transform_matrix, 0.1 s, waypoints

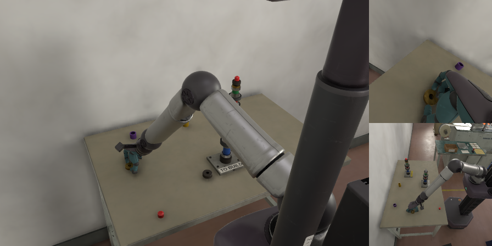R 668 276 758, -3 20 -98, 99 13 0, 23, tips 16 20 107, 17 72 108, 6 44 74, -10 40 66, -21 39 59. Camera -259 401 1605, 77 -29 -57, -35 -94 1
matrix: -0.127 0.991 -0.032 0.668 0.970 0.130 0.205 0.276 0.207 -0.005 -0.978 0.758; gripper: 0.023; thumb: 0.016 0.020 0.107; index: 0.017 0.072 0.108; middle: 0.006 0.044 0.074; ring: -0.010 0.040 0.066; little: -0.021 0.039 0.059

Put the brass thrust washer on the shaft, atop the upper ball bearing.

matrix: -0.127 0.991 -0.030 0.668 0.970 0.130 0.205 0.276 0.208 -0.003 -0.978 0.756; gripper: 0.011; thumb: 0.017 0.030 0.107; index: 0.017 0.066 0.108; middle: 0.006 0.043 0.074; little: -0.022 0.039 0.059
